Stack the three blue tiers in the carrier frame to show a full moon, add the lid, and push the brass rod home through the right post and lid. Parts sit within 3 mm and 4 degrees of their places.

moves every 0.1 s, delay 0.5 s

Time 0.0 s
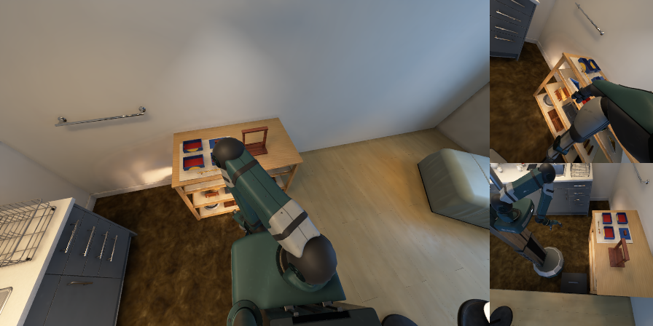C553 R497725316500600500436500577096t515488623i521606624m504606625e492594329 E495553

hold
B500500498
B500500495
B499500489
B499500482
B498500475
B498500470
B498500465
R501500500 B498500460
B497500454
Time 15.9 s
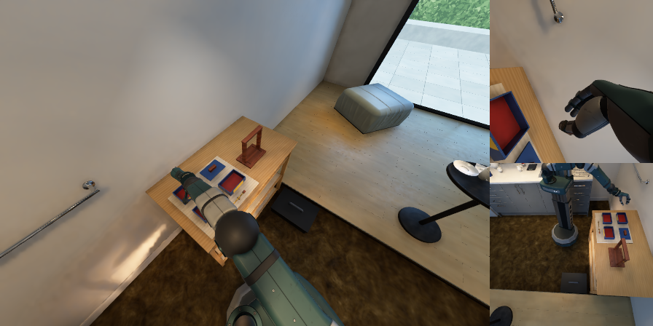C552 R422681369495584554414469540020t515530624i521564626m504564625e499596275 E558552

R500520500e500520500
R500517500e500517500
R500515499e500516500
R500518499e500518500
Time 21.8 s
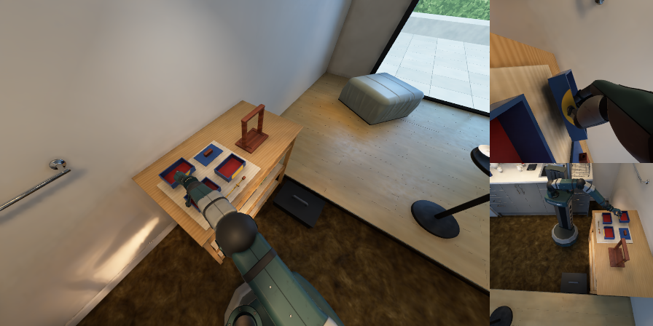C552 R424688369495583555414468540000t519560614i521573627m504571627e499600276 E558552

R558501496500507499500
R558501496500508499500
R558501496500508500500
R557501496500508500500
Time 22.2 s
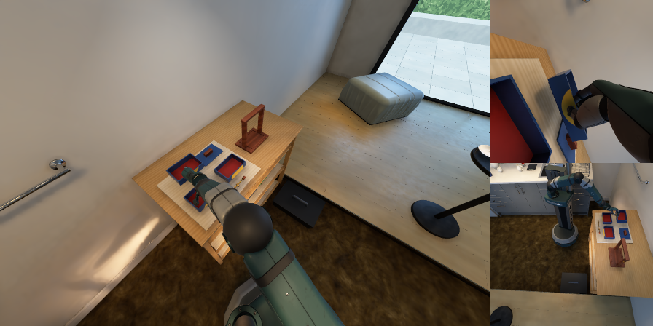C552 R440679368498583555417468545000t519560614i521573627m504571627e506584275 E558552

R554501496500508499500
R544500497500506499500
R533500498500505500500
R518500500500503500500
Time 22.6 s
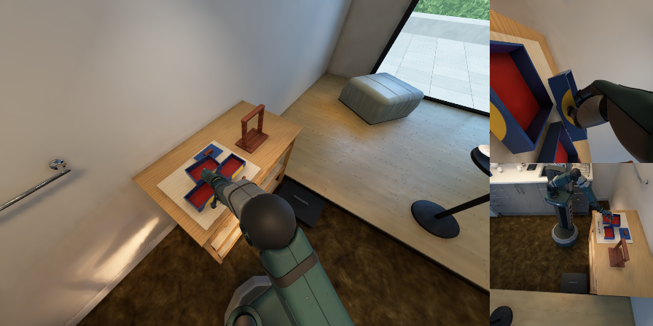C552 R463679366504583555421468553000t519560614i521573627m504571627e515575275 E558552

hold
R502500500
hold
hold
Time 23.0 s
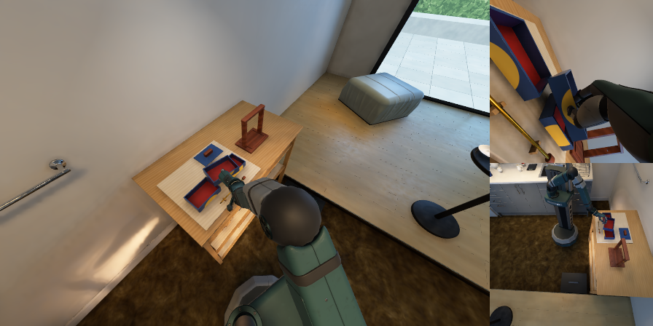C552 R484680364510583555427469560000t519560614i521573627m504571627e523570276 E558552

R500499500
hold
hold
hold
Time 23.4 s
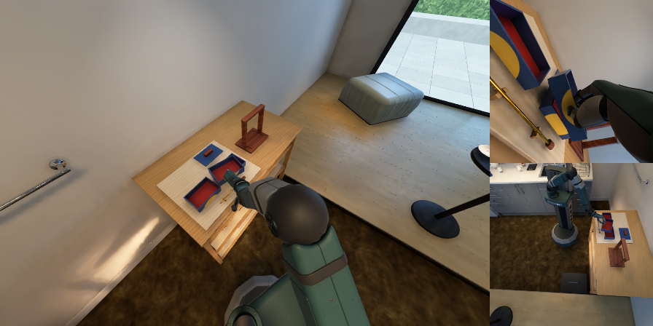C552 R489680364511583554428469562000t519560614i521573627m504571627e525569276 E558552

B504500501
B512500503
B521500506
B530500508
B538500510
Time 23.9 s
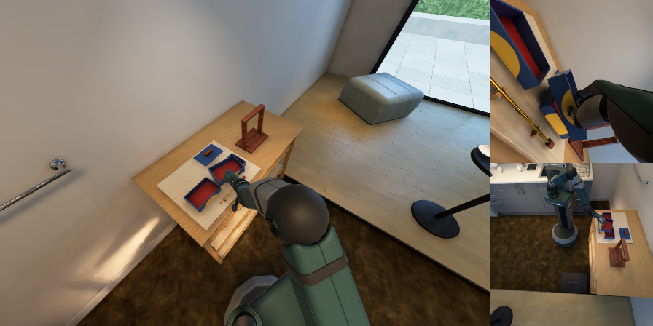C552 R489680364511583554428469562000t519560614i521573627m504571627e525569276 E558552

B545501513
B552501515
B558501515
B563501515
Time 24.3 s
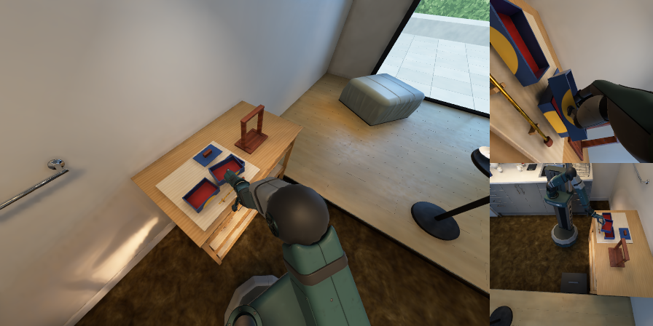C552 R489680364511583554428469562000t519560614i521573627m504571627e525569276 E558552

B567501518
B571501518
B574501519
B575501520
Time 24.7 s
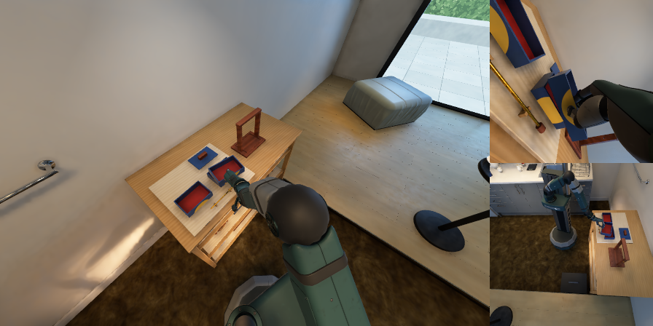C552 R489680364511583554428469562000t519560614i521573627m504571627e525569276 E558552

R499500500 B574502520
B573502520
B570501518
R501499500 B568501516
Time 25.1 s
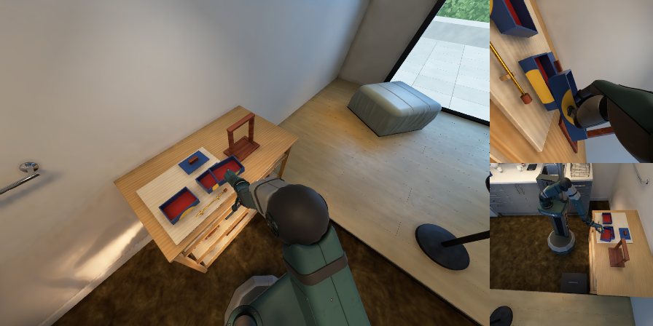C552 R489680364511583554428469562000t519560614i521573627m504571627e525569276 E558552

B564501516
R500499499 B558501516
B551501513
B545501512
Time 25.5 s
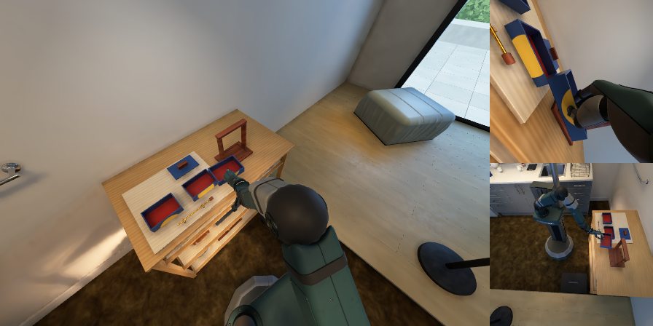C552 R489680364511583554428469562000t519560614i521573627m504571627e525569276 E558552

B538501509
B530500507
B521500504
B512500503
